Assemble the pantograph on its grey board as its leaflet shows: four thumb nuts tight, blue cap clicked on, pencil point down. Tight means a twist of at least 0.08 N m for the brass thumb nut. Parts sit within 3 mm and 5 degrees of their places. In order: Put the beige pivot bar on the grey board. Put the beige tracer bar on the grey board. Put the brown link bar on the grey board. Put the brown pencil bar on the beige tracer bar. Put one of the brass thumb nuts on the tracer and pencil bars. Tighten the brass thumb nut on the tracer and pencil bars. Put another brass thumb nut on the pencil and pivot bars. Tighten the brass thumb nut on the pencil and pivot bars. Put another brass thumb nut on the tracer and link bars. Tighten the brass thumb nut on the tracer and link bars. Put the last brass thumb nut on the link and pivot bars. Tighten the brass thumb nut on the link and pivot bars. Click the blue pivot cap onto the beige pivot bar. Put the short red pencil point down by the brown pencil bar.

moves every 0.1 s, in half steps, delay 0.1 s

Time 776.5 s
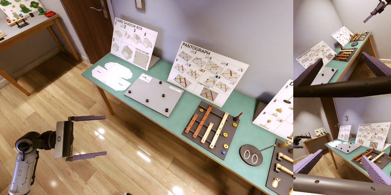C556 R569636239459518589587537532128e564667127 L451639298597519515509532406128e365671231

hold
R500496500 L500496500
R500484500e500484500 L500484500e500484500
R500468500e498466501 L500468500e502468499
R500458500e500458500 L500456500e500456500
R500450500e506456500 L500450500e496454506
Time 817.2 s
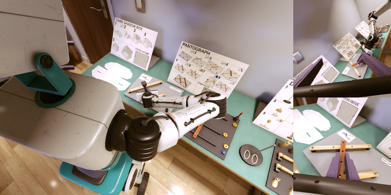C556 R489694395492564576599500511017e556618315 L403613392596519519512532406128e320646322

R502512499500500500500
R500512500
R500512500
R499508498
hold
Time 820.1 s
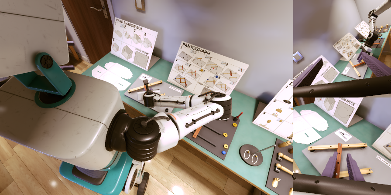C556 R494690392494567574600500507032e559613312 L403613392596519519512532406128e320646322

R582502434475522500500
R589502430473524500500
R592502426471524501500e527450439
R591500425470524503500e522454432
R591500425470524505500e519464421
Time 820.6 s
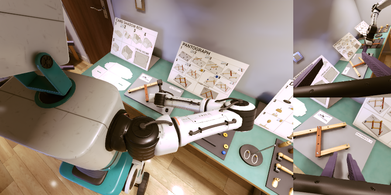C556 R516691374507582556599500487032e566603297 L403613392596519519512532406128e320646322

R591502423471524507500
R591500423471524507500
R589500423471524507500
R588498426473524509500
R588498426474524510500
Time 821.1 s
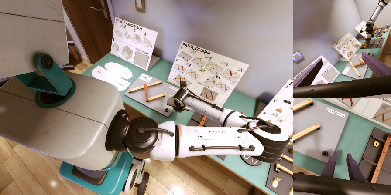C556 R543690351511596527593500462032e569596270 L403613392596519519512532406128e320646322

R585498425473524513500
R577496431475522512500
R567498439480520511500
R552502452484516509500
R536504468489510506500
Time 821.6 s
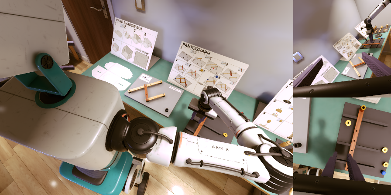C556 R563690333503600506583501445032e567596259 L403613392596519519512532406128e320646322

R522512483492506502500
R508518493
R501512497
hold
hold
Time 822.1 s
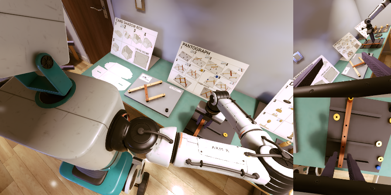C556 R568692329499600500580500441032e567596259 L404613392596519519512532406128e320646322

hold
R501508502
R501518502
R501532502
R500540500
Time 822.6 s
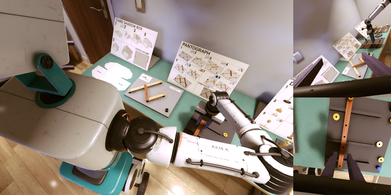C556 R568694329500600500580500441032e567596260 L403613391596519519512532406128e320646322

R500534500
R500524500
R500518500
R500516500502500499468
R501514502
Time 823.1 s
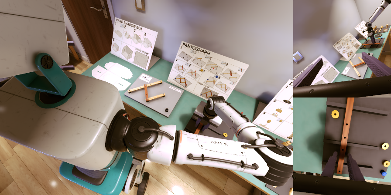C556 R568703329500600500580500441032e568597264 L403613392596519519512532406128e320646322

R500510500
hold
hold
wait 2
R499486498
R500468500
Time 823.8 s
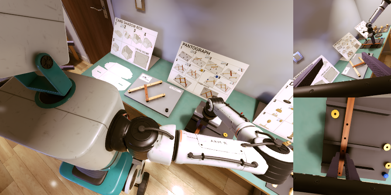C556 R568704329500600500581500441017e568597265 L403613391596519519512532406128e320646322

R497456505500504500500
R491454511500512500500
R483470524498522501500
R476490537498534501500e510492543
R466498553500546500500e511492560
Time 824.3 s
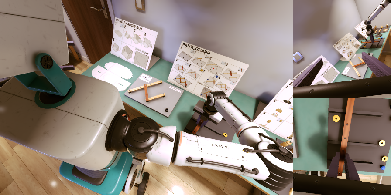C556 R565695333500600500572500431017e568595266 L403613391596519519512532406128e320645322

R459498561502554499500e509492568
R456498567500560500500e502496571
R457496568500562500500e501496575
R454498567500562500500
R455496569502562499500
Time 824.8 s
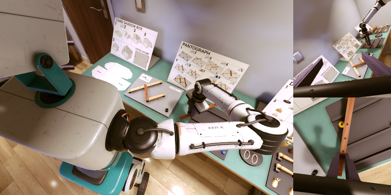C556 R555694348500600499531499405017e569594283 L403613392596519519512532406128e320646322

R454498567502560499500
R454498567502560499500
R456498567500562500500
R457496568500562500500
R454496567502562499500e472500570
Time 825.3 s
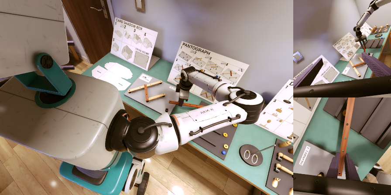C556 R543694367500600500472500404017e565595303 L404613392596519519512532406128e320646322

R454498567502562499500e468496569
R454498567502562499500
R457496568500562500500
R456496567500562500500
R454498567502560499500
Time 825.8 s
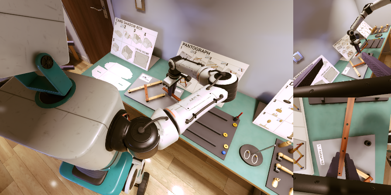C556 R530693386500600499423500437017e555596323 L403613392596519519512532406128e320646322

R459498561502556499500
R463498556502550499500
R472500543502538499500e462502537
R480506529500526500500
R490514516501516502500
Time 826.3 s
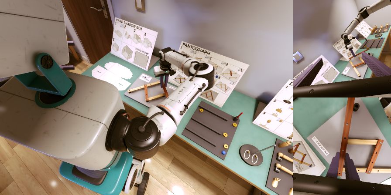C556 R519693402500600499402500482017e543599336 L403613392596519519512532406128e320646322

R497520505
R501512502502500499500
hold
hold
hold
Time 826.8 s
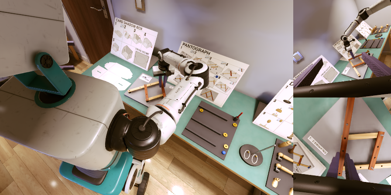C556 R518696405500600500401500489017e541601338 L403613392596519519512532406128e320646322

R500504500
R501508502498502501500
R501512502
R500512500
R500512500
